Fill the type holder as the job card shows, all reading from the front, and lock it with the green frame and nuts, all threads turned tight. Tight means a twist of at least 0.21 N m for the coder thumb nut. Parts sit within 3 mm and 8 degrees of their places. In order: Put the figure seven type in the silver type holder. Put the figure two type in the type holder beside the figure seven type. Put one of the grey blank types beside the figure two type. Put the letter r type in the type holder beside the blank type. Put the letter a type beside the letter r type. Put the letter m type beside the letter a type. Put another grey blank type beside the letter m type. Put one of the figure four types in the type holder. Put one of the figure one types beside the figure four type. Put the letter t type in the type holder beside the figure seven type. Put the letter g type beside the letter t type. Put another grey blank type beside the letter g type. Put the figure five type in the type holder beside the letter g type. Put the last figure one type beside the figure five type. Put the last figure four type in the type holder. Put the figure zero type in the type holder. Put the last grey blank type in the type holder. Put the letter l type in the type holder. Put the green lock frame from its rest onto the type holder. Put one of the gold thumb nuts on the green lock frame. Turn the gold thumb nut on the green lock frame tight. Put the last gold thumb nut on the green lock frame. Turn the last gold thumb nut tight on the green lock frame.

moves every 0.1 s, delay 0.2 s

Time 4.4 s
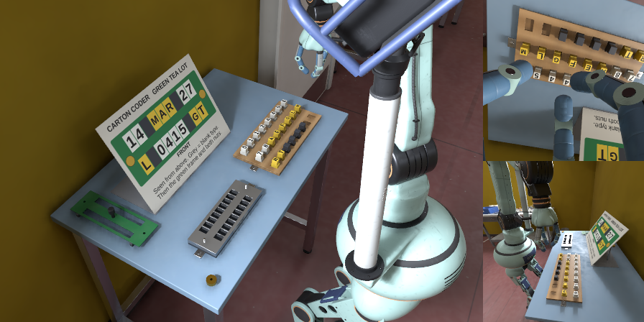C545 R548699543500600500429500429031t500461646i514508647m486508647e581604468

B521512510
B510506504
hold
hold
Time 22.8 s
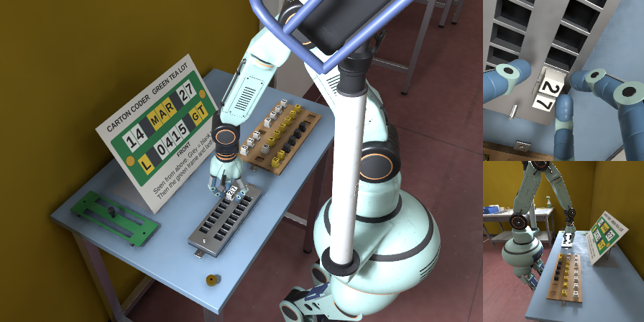C545 R487753468498600502420497560031t500460646i514507647m488508646e530615464

Rm499500500
hold
R500499500
R500493500
R500486501
R503481504
R508479509
R518484520500499500500
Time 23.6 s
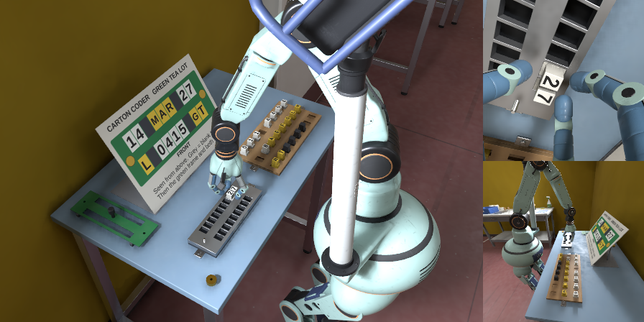C545 R487749468498600502420497560031t500460646i513507647m487508646e533613463

R527492531500498499500
R532497537499498499500
R534499540499498499500
R535500541500497499500
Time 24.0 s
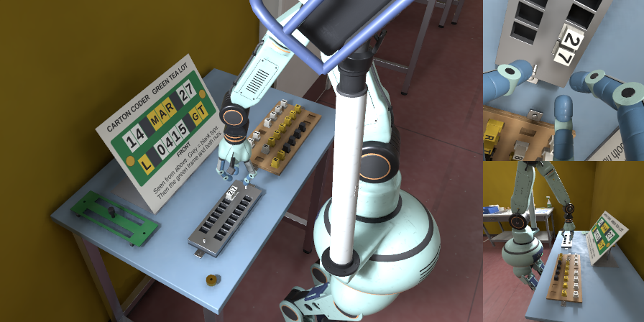C545 R495743477498600502419498559031t500460646i513507647m487508646e543608465

R537500542501497499500
R536500540501498499500
R536501541500498499500
R536502541500497499500
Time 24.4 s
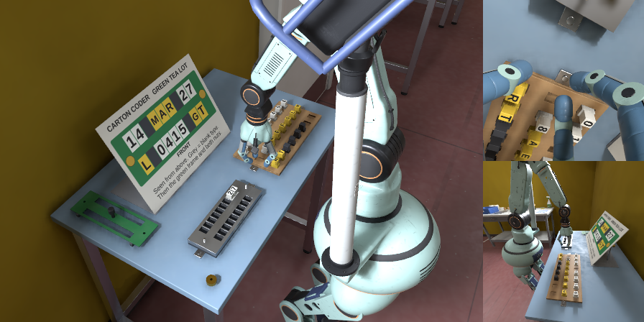C545 R510742495498600500417499556031t500460646i513507647m487508646e550607470

R535503540500497499500
R530509534
R523515526501499498500
R511517514
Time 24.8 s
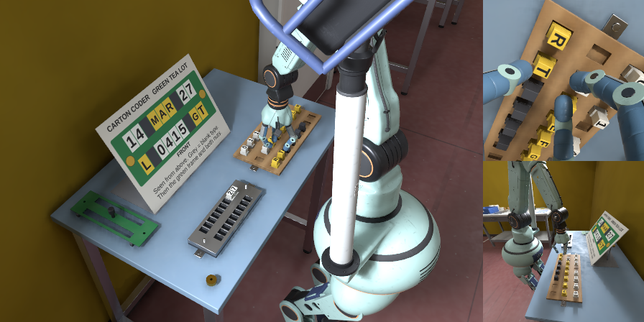C545 R525743512498600499415499552031t500460646i513507647m487508646e554607476

R504518505501499499500
R501516501
R500511500
R500506500
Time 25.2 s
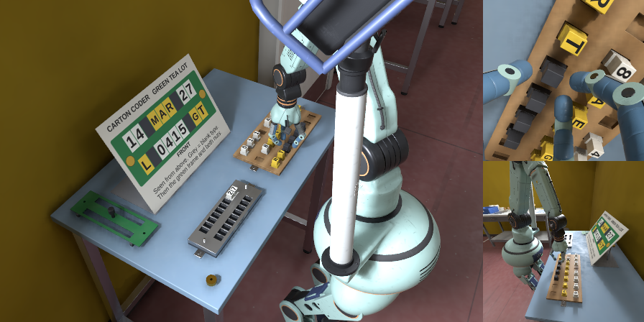C545 R531750520500600499414500551031t500460646i513507647m487508646e552611485

hold
hold
hold
Rt500513501i492496499m507496500
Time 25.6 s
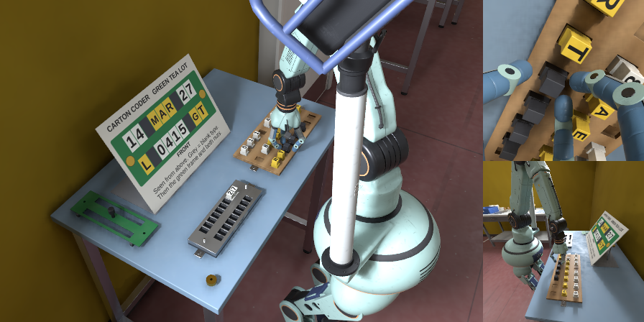C545 R532753520500600500414500551031t500460646i513507647m487508646e551613487

hold
Rt500513500m507496499
hold
Rt500505499i498498499m503498499
Rt500506498i496497497m505497497
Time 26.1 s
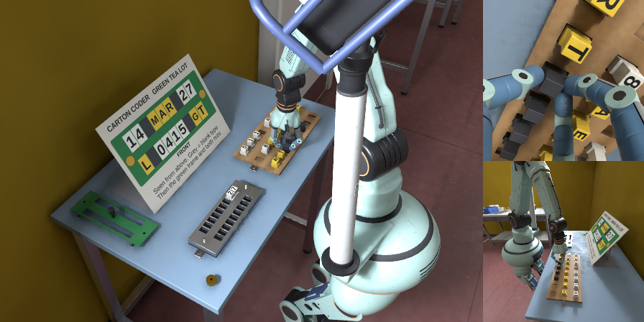C545 R532753520500600500414500551014t500472647i507504646m492505647e551613487

Rt500508498i495495496m507495496
Rt500509497i494494495m508494495
Rt500510496i493493494m509493494
Rt500511496i492493494m510492494
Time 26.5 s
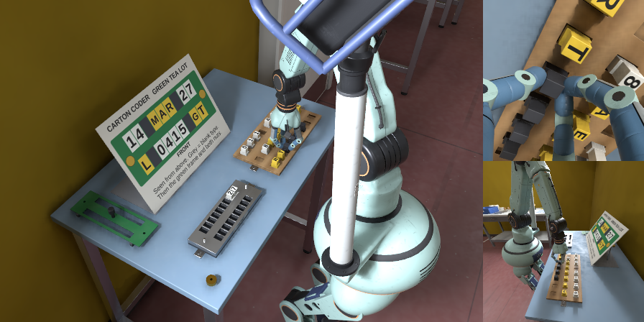C545 R532753520500600500414500551012t500474647i507504646m493504646e551613487

hold
hold
R500491500
R499481499
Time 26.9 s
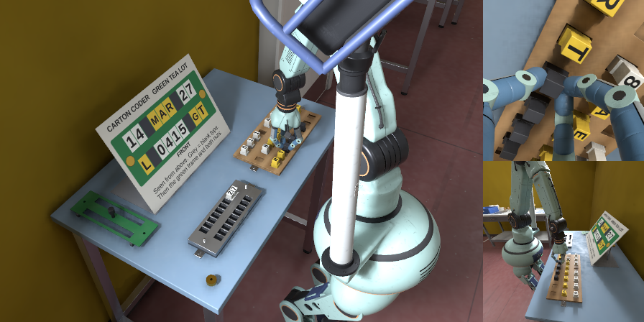C545 R532753520500600500414500551011t500475647i507504645m494504646e551613487

R497474496
R493472491
R483480480
R473490469
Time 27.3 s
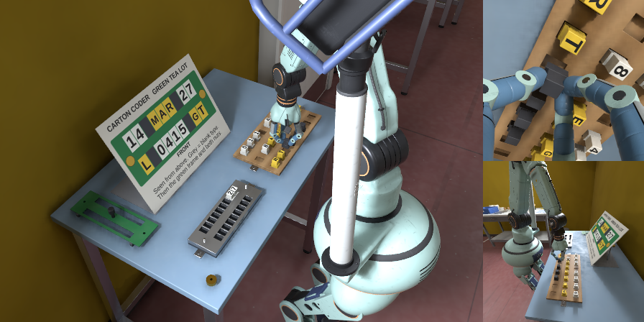C545 R531746519500600500414500551011t500474647i507504645m494504646e554609481

R468497463
R465499460
R465501459
R465501459
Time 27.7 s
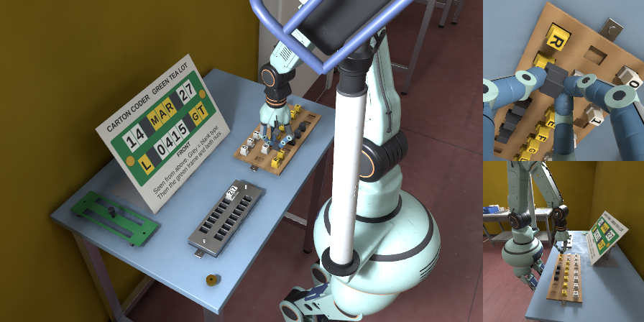C545 R521740507500600500414500551011t500474647i507503645m494504646e555606472

R465501459
R464501458
R465500458
R465501458
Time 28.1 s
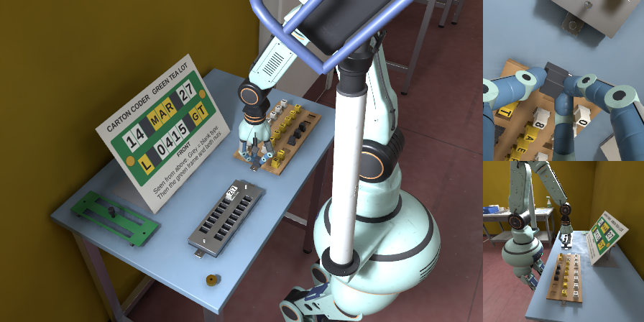C545 R506740489501600501414500551011t500474647i507503645m494504646e550606467

R466502460
R469503464
R479507475
R488511486
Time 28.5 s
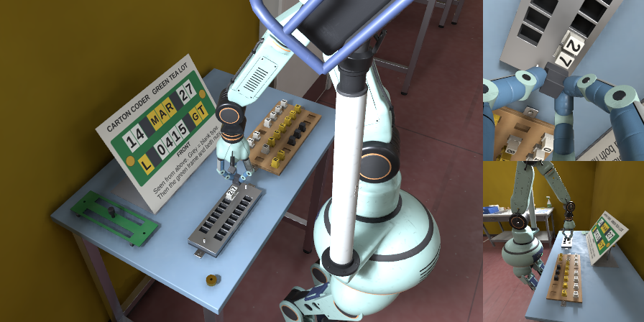C545 R491740471501600501414500551011t500474647i507503645m494504646e542608463

R495514495
R499515499
R500512500
R500508500
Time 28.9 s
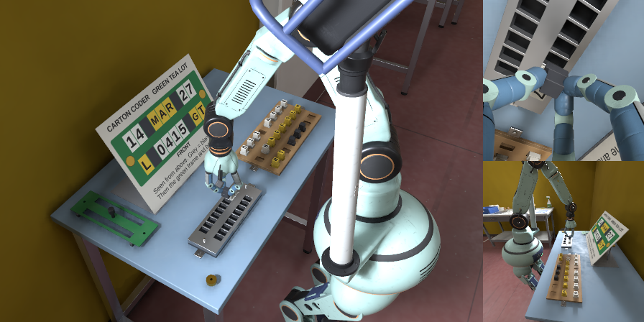C545 R484744463500600500414500551011t500474647i507503645m494504646e535612461

hold
hold
hold
R500501500500501499500
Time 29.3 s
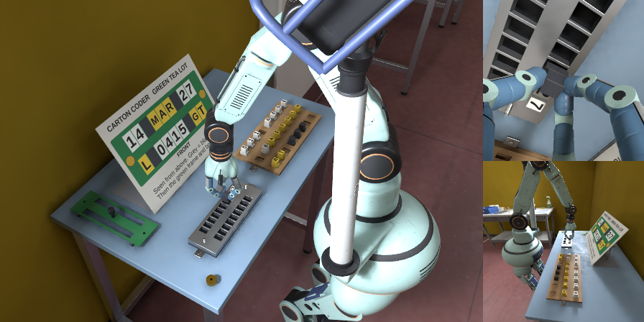C545 R484748463500600500414500551011t500474647i507503645m494504646e532613462

R500502499501503498500
R500503499501503498500
R500504500
R500505501
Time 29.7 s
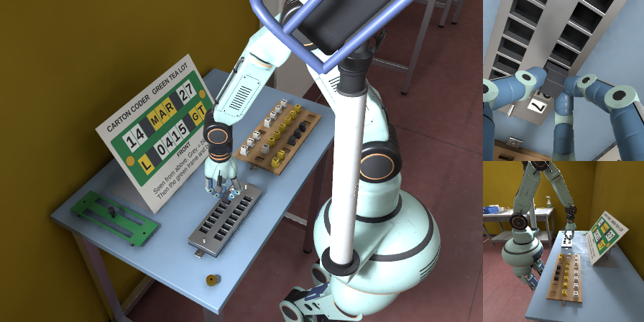C545 R485749463502600500416501553011t500474647i507503645m494504646e531614462

R500506500
R500506500
R500505500
R500504500
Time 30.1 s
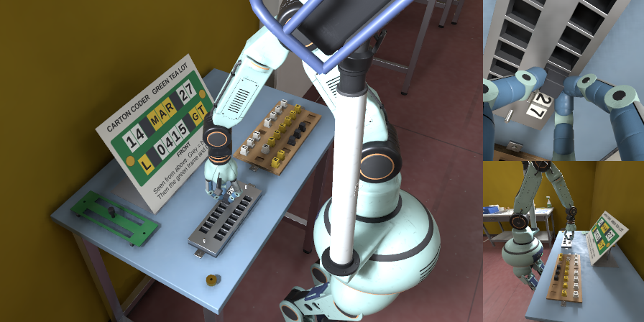C545 R485751463503600501416502554011t500474647i507503645m494504646e529615462

hold
hold
hold
Rt500487500i506504500m494504500
Rt500489499
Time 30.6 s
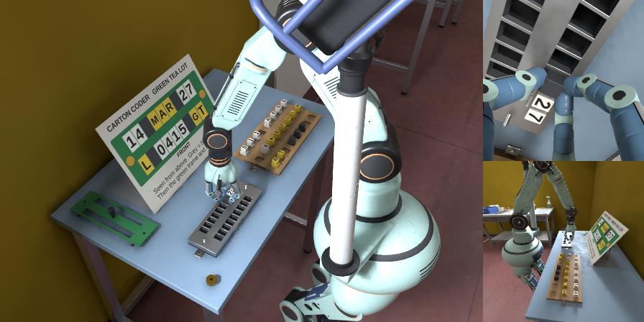C545 R485753463503600501416502554011t500474647i507503645m494504646e528616462

Rt500490498i506504500
Rt500488499i505503500m493504500
Rt500494501i502501501m496501501
Rt500498501m498500501
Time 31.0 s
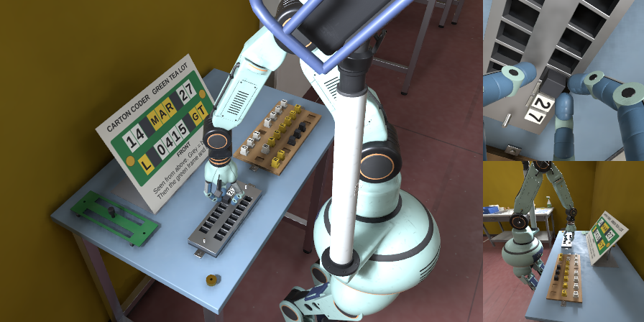C545 R485752463502600501416502554025t500464646i511507645m490507646e528616462

hold
hold
Rt500501500
hold
hold
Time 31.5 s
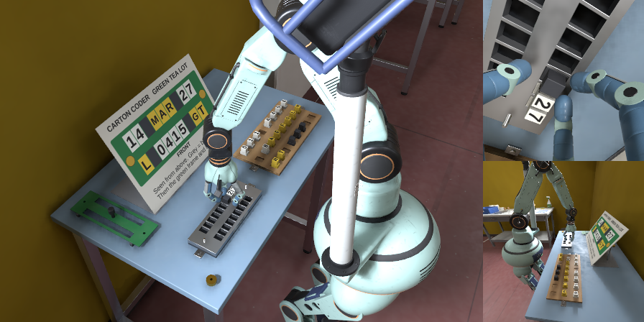C545 R485752463502600501416502554032t500460647i514508646m486508647e528616462

R500494500
R500486501
R503480503
R508478508
R518484519500499500500
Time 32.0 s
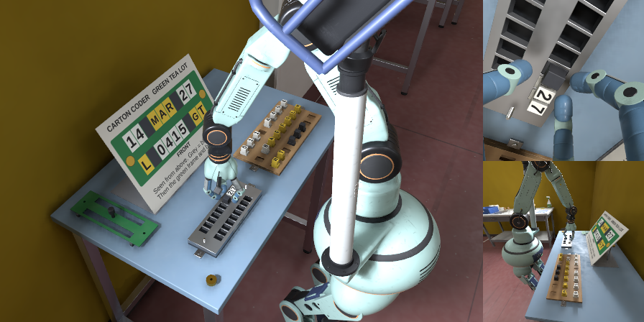C545 R485748463502600501416502554032t500460647i514508646m486508647e530614462

R528492529
R533497535
R535499538500499501500
R536500538
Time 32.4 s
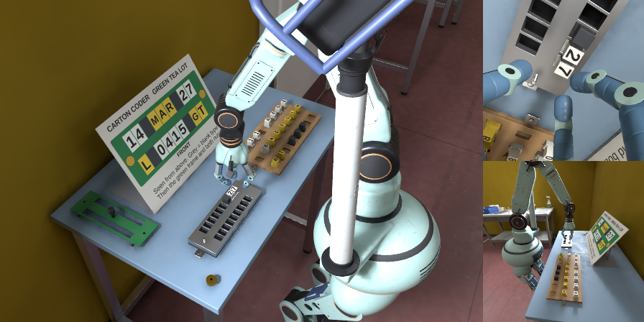C545 R494743473502600500415501553031t500460647i514508646m486508647e540609464

R537500539500499500500
R536501538500499500500
R535503536
R530508532501500500500
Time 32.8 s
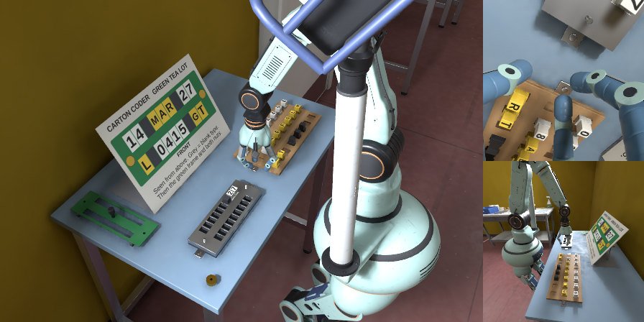C545 R510743490500600499415501552031t500460647i513508646m486508647e549607468

R522514523
R513518513
R504518505
R501515501
